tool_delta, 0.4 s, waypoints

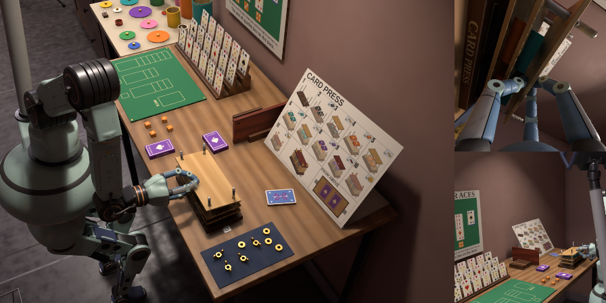R -98 977 853, 88 16 45, 15 -99 5, 0, tips 0 -11 145, 6 5 144, -4 5 146. Base. Camera 1079, 0 71 71, 100 0 0

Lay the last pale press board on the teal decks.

R500493502521499500534t500528481i470481471m530479467 B500500500
